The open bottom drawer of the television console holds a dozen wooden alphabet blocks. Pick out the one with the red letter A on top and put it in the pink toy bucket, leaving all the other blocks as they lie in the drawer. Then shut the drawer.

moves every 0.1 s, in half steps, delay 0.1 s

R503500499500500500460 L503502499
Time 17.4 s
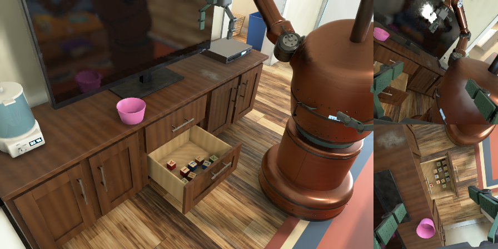C537 R536595538500600500572500430138e586553607 L634603425452510587579463548138e720666381

R498510495499496502460
R491524491498492504460
R477550483494484506460
R464574478493476510460
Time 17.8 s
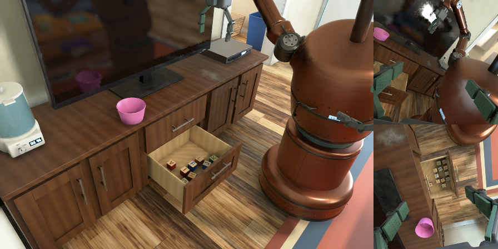C537 R535598537498600499575500434120e585554608 L634603425452510587579463548138e720666381

R454596471491468513460
R450610466492464516460
R449616464492462516460
R449618464493462517464
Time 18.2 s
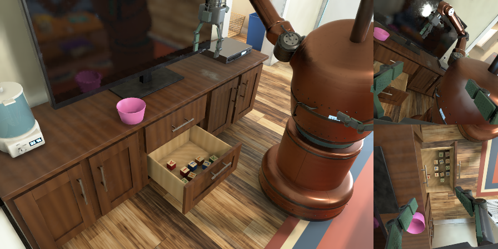C537 R526617532492599493587503450083e582557609 L634603425452510587579463548138e720666381

R451620465496462516500
R454622464498464517500
R454622462499464515500
R458624464500464516500
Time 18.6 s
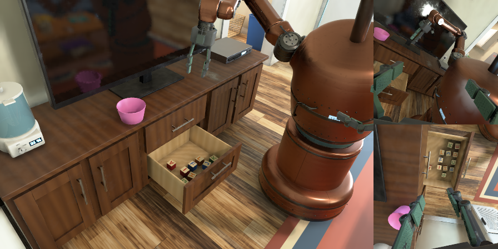C537 R517638526486598489595510471056e576560607 L634603425452510587579463548138e720666381

R460624465502464517500
R463626467505466516500
R466626466508466515500
R470628468509466514500
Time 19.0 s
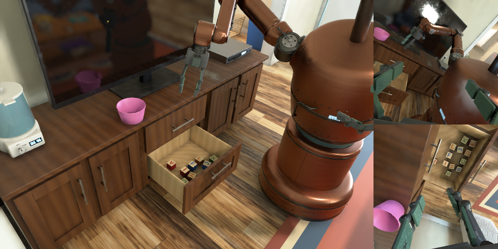C537 R510660520480597488598519492056e564564601 L634603425452510587579463548138e720666381

R473630470511466513500
R477632474513466514500
R480634478518466514500
R484636480518466512500
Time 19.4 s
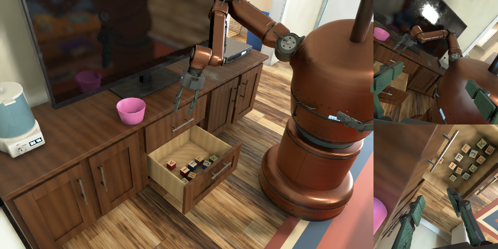C537 R505683515476597491596525515056e551576594 L634603425452510587579463548138e720666381

R488636484522468510500
R492636489525470509500e442606456
R495636493528470511500e449608450
R498636495529470509500
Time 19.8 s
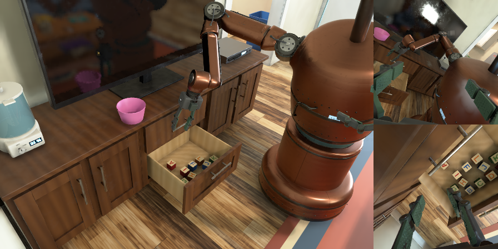C537 R503707513472596500589526536056e540595585 L634603425452510587579463548138e720665381

R501636498533470506500
R503638504534472504500
R502636508536472505500
R504636514538474505500
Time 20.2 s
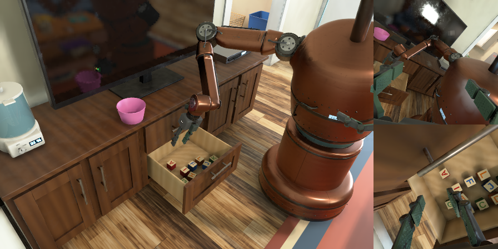C537 R503731513469594514581518556056e534615574 L634603425452510587579463548138e720665381

R503630515539476503500
R503622515538480502500
R503602515531484501500e504586437
R502576513522488501500
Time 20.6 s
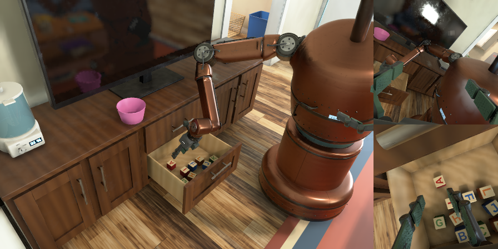C537 R504753515465589530572504569056e534635562 L634603425452510587579463548138e720665381

R500544509513492500500
R501520503506496501500
hold
hold
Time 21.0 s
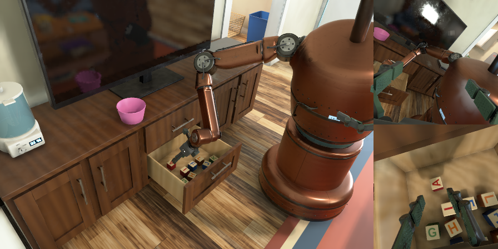C537 R504758516464587535569500572056e534639557 L634603425452510587579463548138e720666381

hold
R499502502500500500504
R497512505
R494526511
R490550519500498500500
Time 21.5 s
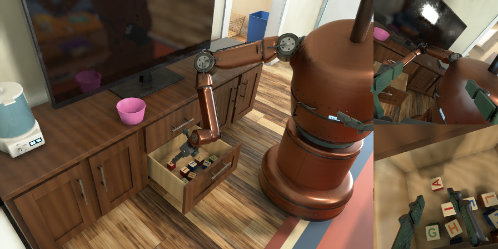C537 R504759517464587535569500572060e535640557 L634603425452510587579463548138e720666381

R483566527500496500500
R476576532
R474578532
R474566527
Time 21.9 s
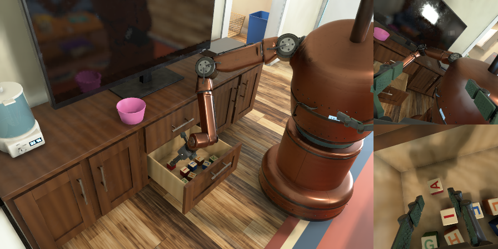C537 R500771522464587534568500573060e537647556 L634603425452510587579463548138e720666381

R480554521
R483540516
R487530511
R494520508
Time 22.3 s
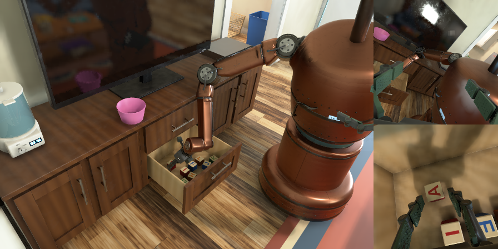C537 R496780525464587534568500573060e540653554 L634603425452510587579463548138e720666381

hold
hold
R500498500500500500460
R500500500500500500460
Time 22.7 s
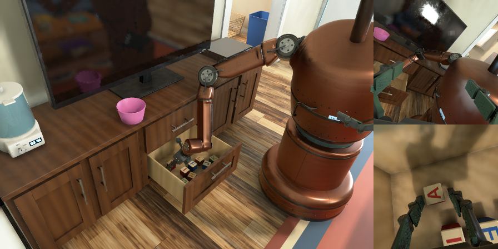C537 R496782526464587534568500573060e540654554 L634603425452510587579463548138e720666381

R500500500500500500460
R501500498500500500460
R503500499500500500460
R503498499500500500460
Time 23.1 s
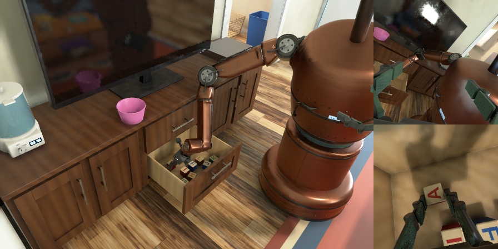C537 R496782526464587534568500573040e540654554 L634603425452510587579463548138e720666381

hold
hold
R500500500
hold
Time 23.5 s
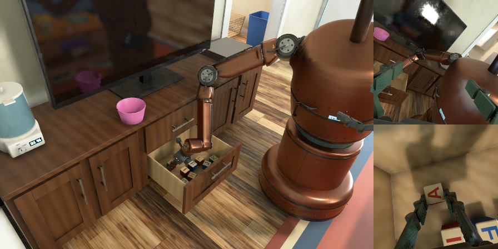C537 R496782526464587534568500573039e540654554 L634603425452510587579463548138e720666381

hold
hold
R508486493
R516472486
R524452476e486470506
